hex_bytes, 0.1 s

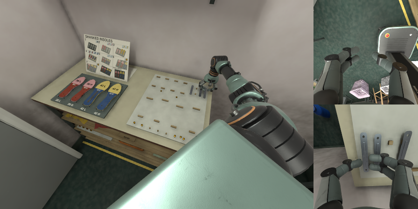R 363 628 621, 0 100 0, -94 0 35, 14, tips 0 -16 130, 12 15 130, -12 15 130. L -327 738 -121, -9 99 -10, 86 12 49, 30, tips 0 24 145, 12 -23 147, -12 -23 147. Base. Head -36 52. Camera 1512, 0 79 61, 100 0 0

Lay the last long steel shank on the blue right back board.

7F87FD83A800800800E4E800800800800800800800800800800800800800800800C32800800800800800800800800800800800800800800
